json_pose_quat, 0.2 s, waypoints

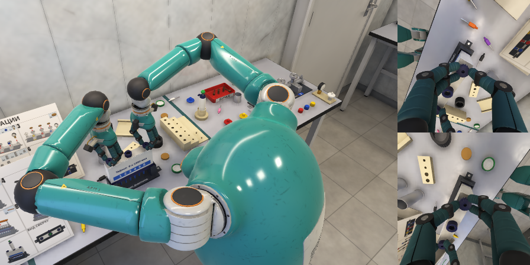R 406 -34 171, 0 0 -100, -99 -14 0, 15, tips 0 -16 145, 12 15 146, -12 17 147. L 453 97 173, 0 1 -100, 99 14 0, 14, tips 0 17 145, 12 -15 146, -12 -14 146. Base. Camera -146 509 924, 38 -63 -67, -84 -55 4
{"right": {"position": [0.406, -0.034, 0.171], "rotation": [0.001, 0.754, -0.657, 0.002], "gripper": 0.015, "thumb": [0.000, -0.016, 0.145], "index": [0.012, 0.015, 0.146], "middle": [-0.012, 0.017, 0.147]}, "left": {"position": [0.453, 0.097, 0.173], "rotation": [0.004, -0.654, -0.757, -0.003], "gripper": 0.014, "thumb": [0.000, 0.017, 0.145], "index": [0.012, -0.015, 0.146], "middle": [-0.012, -0.014, 0.146]}, "base": [0.000, 0.000, 0.000]}

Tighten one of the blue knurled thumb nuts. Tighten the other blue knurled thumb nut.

{"right": {"rotation": [-0.002, 0.580, -0.815, -0.002], "gripper": 0.000, "thumb": [0.000, -0.001, 0.139], "index": [0.012, 0.004, 0.142], "middle": [-0.012, 0.002, 0.141]}, "left": {"position": [0.454, 0.095, 0.173], "rotation": [0.003, -0.812, -0.583, -0.004], "gripper": 0.000, "thumb": [0.000, 0.005, 0.140], "index": [0.012, -0.007, 0.143], "middle": [-0.012, -0.005, 0.143]}}
